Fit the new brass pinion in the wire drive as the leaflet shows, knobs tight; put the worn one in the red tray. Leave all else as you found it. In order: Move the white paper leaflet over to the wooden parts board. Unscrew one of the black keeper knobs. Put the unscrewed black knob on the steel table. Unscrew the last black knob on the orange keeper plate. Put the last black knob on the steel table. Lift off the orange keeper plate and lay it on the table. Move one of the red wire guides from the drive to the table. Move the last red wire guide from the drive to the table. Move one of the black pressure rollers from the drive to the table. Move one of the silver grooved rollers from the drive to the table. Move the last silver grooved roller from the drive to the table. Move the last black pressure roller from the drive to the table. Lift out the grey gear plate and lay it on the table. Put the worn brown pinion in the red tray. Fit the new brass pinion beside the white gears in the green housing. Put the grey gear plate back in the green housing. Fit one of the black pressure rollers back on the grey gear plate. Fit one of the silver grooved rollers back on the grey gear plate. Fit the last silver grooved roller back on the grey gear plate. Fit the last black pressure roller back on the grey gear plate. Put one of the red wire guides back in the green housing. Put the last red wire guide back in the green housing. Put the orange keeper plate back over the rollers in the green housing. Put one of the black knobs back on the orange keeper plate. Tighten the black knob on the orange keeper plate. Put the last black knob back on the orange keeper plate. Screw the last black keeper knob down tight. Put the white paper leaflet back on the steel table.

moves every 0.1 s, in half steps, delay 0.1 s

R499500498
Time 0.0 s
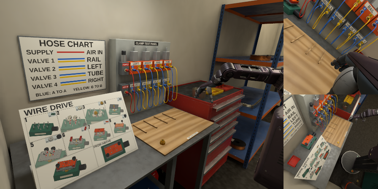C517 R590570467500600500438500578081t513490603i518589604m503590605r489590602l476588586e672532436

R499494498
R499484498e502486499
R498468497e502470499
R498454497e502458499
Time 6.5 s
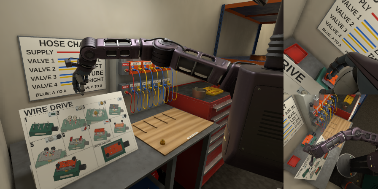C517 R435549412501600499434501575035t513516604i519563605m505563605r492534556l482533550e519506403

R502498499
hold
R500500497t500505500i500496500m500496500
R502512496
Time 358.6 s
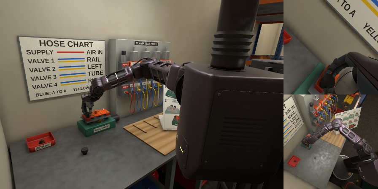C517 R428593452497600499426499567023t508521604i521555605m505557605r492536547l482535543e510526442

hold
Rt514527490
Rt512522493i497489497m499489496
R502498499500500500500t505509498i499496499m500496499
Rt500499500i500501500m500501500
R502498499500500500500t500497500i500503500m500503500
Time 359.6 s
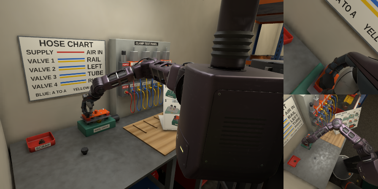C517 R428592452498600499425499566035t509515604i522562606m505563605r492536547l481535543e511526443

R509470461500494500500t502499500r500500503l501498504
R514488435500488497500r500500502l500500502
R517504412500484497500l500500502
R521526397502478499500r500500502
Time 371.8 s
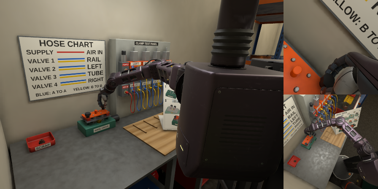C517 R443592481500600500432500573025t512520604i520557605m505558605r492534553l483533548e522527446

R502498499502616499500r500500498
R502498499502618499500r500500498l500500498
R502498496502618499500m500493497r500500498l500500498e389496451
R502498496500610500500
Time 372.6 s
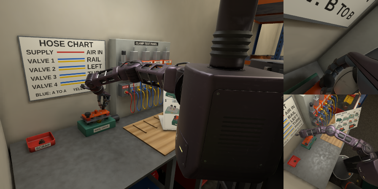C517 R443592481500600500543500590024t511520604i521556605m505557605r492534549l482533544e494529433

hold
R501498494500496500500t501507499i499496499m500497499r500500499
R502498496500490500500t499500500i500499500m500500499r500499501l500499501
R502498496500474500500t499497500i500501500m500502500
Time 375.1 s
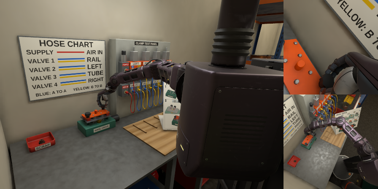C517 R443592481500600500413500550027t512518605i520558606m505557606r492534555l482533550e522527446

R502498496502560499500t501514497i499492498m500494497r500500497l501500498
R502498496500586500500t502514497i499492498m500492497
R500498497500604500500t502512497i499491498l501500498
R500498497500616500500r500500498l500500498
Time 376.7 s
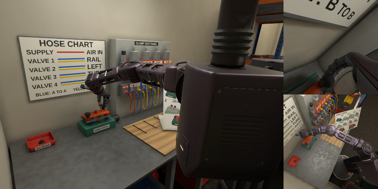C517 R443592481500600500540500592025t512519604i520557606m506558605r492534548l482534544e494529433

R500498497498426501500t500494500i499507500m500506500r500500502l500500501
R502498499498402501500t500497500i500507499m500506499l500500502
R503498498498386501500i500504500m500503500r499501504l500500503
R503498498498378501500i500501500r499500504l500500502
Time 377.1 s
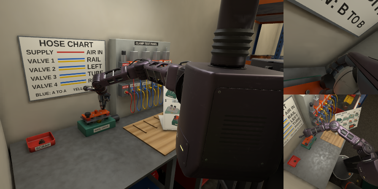C517 R442592481501600500505500600035t512515604i520562606m506562605r492534550l482533545e506527441

R503498498501386502500i500499500r500499503
R502498499501402502500r500500502l500500501
R502498499500414503500r500500502
R501496502500434503500l501500503
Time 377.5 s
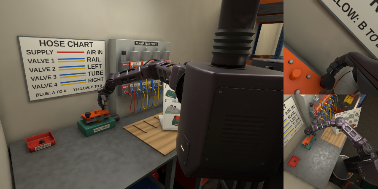C517 R443592481501600500428501570038t512514604i520564605m506565605r492533554l482533547e521527446

R501498502501466502500
hold
hold
hold
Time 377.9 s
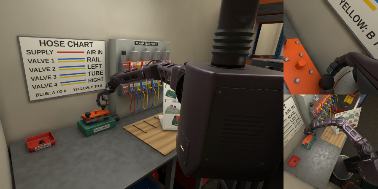C517 R443592481500600501411500546037t512514604i520564605m506565605r492534555l482533550e523528446

Rt501505500i500495500m500495500
R500498497500502500500
R500498497500504500500m500495500
R500498497500506500500t500504500i500495500m500495500
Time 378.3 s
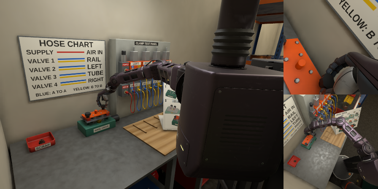C517 R443592481500600500411500547030t513518604i520560605m506560605r492534555l482533550e523528446

R502498496500510500500t500499500i500495500m500495500
R502498496500518500500i500495500m500495500
R502500496500538500500t501503499i500499499m500498499
R502500496500562500500t501509499i499497499m499496498r500500498l500500498
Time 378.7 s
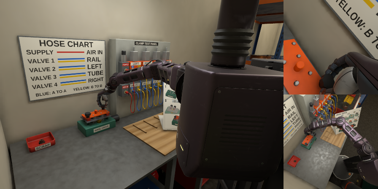C517 R442592481500600500416500555028t512517604i520557606m506558606r492534555l482533550e523528446

R502498496500588500500t501514497i499495498m499494497
R502498499500606500500i499493498m499492497r500500497
R502498499502616499500i499492498m500491497l501500498
R502498499502618499500r500500498e407500465
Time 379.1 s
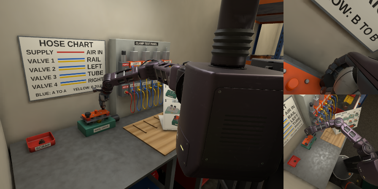C517 R442592481500600499463501593025t513520604i520557605m505558605r492534553l482533548e517528445

R502498499502616499500r500500498l501500498
R503498498502608499500t501512498r500500498l500500498e385504439
R502498496502572499500
R501494494502532499500t501513497i499495499m500494498r500500498l500500498
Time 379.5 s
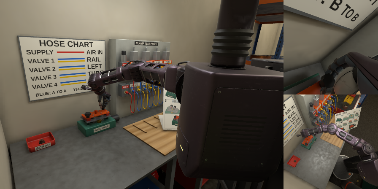C517 R443592481500600500536500593024t512520604i520556605m505557605r492533551l483533546e498529436

hold
hold
R502498496500494500500t501509498i499495499m500494498r500501499
R502498496500484500500t500503500i500498500m500498500r500501500
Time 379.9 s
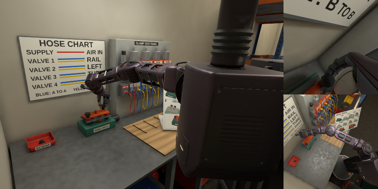C517 R442592481500600500543500590024t512520604i520557605m506558605r492533549l482533545e493529433

R502496496500464500500t500499500i500501500m500501500r500500501l500500501
R503498498500440500500t499496500i500503500m500503500
R503498498501412502500t499495500i500505500m500505500
R503498498498394501500t500494500i500506500m500506500r500500502l500500501
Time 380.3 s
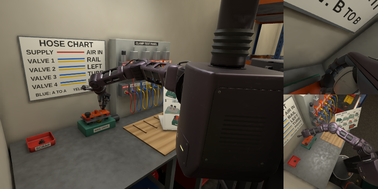C517 R442592481501600500521500598028t512519604i520559606m506560606r492534550l482533545e500527437

R503498498498382501500t500497500i500504500m500504500r500500503l500499502
R502498499498380501500m500501499r500500503
R502498499501394502500r499501503
R502498499500408503500r499500503l500500501
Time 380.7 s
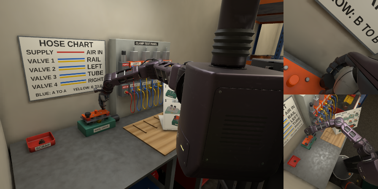C517 R443592481501600500440501580038t512514604i520564606m506564605r492533553l482532547e517527445

R502498499500422503500r500500502l500500501e515500506
R500496500500450503500t501501500l501500501
Rl501500501
R500498497500496500500
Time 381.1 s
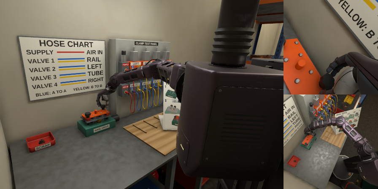C517 R443592481500600500411500546037t512514604i520564606m506564605r492533555l482532548e522527446

Rl500500501
hold
Rt500505500i500494500m500496500l500501501
hold
R500498497500502500500i500494500m500496500
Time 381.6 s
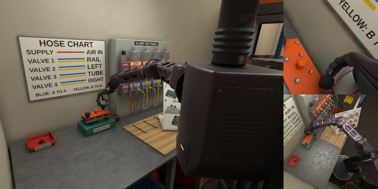C517 R443592481500600500411500546033t513516604i520561606m506562605r492533555l482532549e522527446

R500498497500504500500t500504500i500494500m500496500
R500498497500508500500t500499500i500496500m500496500
R502500496500514500500i499499500m500496501
R502500496500530500500t500502500i499497499m499500500
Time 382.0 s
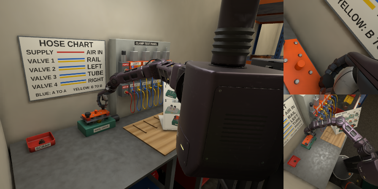C517 R443592481500600500413500549028t513518605i521557606m506558605r492533555l482533550e522527446

R502500496500550500500t500508499i499495499m500498499
R502498496502574499500t501513498i499492498m500495498r500500498l500500498
R502498499502596499500t501512497i499492498m500494498
R502498499501612502500t502509498r500500497
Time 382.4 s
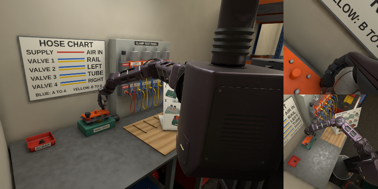C517 R443592481501600500438501578025t512520605i520557606m506559605r492534554l482533549e520526445

R502498499501618502500t502510498i499492498l501500498
R502498499502618499500t502512497i498491498m500494498r500500498e398500456
R502498499502616499500t502513497r500500498l501500498
R502496496502592499500r500500498l500500498
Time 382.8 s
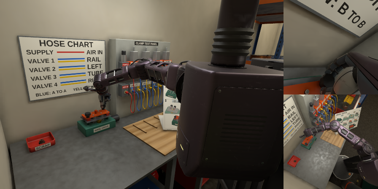C517 R443592481500600500512500599024t512520604i520556606m505558605r492533552l483533547e505527440

R501498494500550500500t502514497r500500498
Rr499500498l500500498
hold
Rt503512497r500501498l500501499
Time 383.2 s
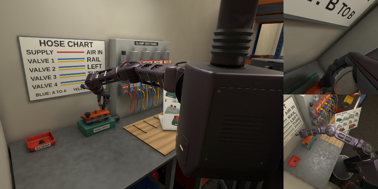C517 R443592481500600500543500590024t512520604i520556606m506558605r492533549l483533545e493529433

Rt502509498i499494498m500496499r500501499
R502498496500494500500t501503500i500498500m500499500r500500501l501500500
R502498496500484500500t500499500i500501500m500501500l500499501
R502498496500462500500t500496500i500503500m500503500
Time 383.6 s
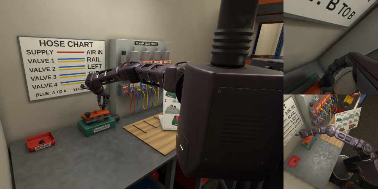C517 R442592481500600500541500591026t512519605i520557606m506558606r492534549l482534544e493529433

R503498498500440500500t499495500i499504500m500505500
R503498498500412500500t500494500i499508499m500506500r500500502l500500501
R503498498498394501500t500497500i500506499m500504500
R503498498498382501500i500503500m500501500r500501504l500501503e594492540
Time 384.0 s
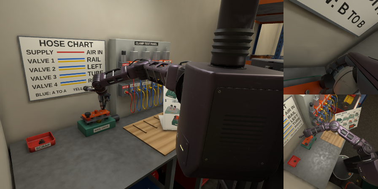C517 R442592481501600500496500600037t512514605i520563606m506564606r492533550l482533545e504527439

R503498498500382503500l500500503
R502498496500394503500i500499500r500501503
R502498499500408503500r500500502
R500498500501422502500t500501500l500500501
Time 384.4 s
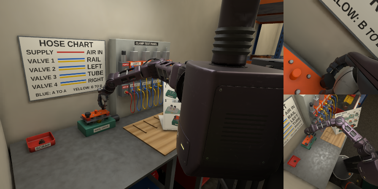C517 R443592481501600500428501570038t512514605i520564606m506564606r492534554l482533548e520526445

R498496501501450502500l500500501
hold
Rl501500501
hold
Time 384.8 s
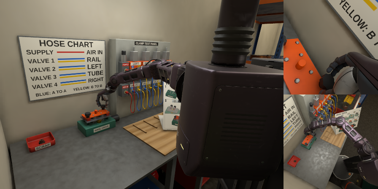C517 R442592481500600500411500546037t512515605i520564605m506564606r492534555l482533549e522527446

hold
Rt500505500i500495500m500494500
R503498498500502500500
R503498498500504500500t500505500i500495500m500494500
R500498497500506500500t500505500i500495500m500494500
R500498497500510500500t500499500i500495500m500496500
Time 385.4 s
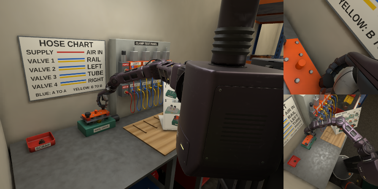C517 R443592481500600500412500547028t512518605i520559605m506559606r492534555l483533550e522527446

R500500497500520500500t500499500i500495500m500499499
R502500496500540500500t501506498i500499499m500497498
R502500496500560500500t502513498i499498499m499495498r500500498l500500498
R502498496500586500500t502517496i499495498m499492497
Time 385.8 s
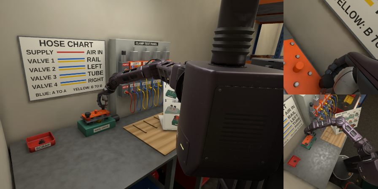C517 R442592481500600500419500559027t512518605i520557606m506558606r492534555l483533550e522527446

R500498497500604500500t502513498r500500497
R499498498502616499500t501510498m500492498l500500498e419490475
R502498499502618499500t501511498r500500498
R502496499502618499500t501513497i499494499m500492498r500500498l501500498
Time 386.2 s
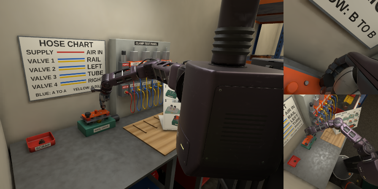C517 R443592481500600499471501596025t513520605i520557605m505558605r492534552l482533548e513526443

R500498497502610499500t501514496r500500498l501501498
R502498496502574499500r500500498
R501498494500534500500r500500498l500500498
R502498496
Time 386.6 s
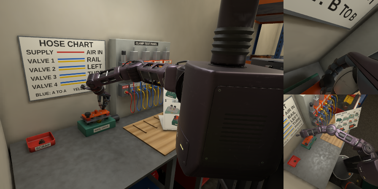C517 R442592481500600500536500593025t512520605i520557605m505557606r492534551l483534545e494529433

hold
Rt502514497m500492497r499501499l500501499
R502498496500496500500t501507499i499497500m500496499r500500499
R502498496500490500500t500499500i500499500m500499500r500500501l500500501
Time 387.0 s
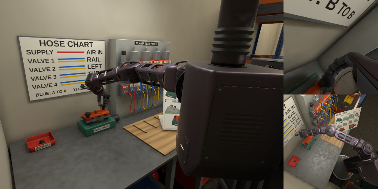C517 R443592481500600500543500590025t512520604i520557605m505558606r492534549l482534544e493529432

R502498496500476500500t500498500i500502500m500502500l500499501e525484517
R502498496500454500500t500496500i500504500m500504500r500500501
R503498498500426500500t500494500i500506500m500507500r500500502l500500501
R502498499498402501500t500496500i500505500m500506499l500500502
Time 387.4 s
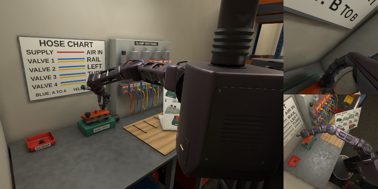C517 R443592481501600500527500596029t512518604i520559606m505560606r492534550l482533544e498527436

R503498498498386501500m500503499
R503498498498380501500r500500502
R503498498500386503500m500499500l500500501
R502498499500402503500r500500502l500500501
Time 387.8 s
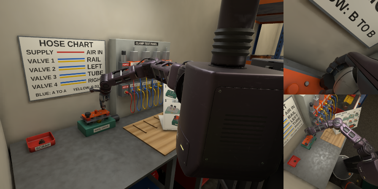C517 R443592481501600500456501590038t512514604i520564606m505565605r492534551l482533546e515526444

R502498499501412502500l500500501
R500496500501436502500r500500502l500500501
R500496500501466502500l500500501
Rr500500502l501500503
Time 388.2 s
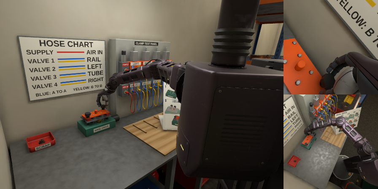C517 R443592481501600500413500550038t512514604i520564606m505564605r492534553l482533547e522527446

hold
R502498499l500500501
hold
hold
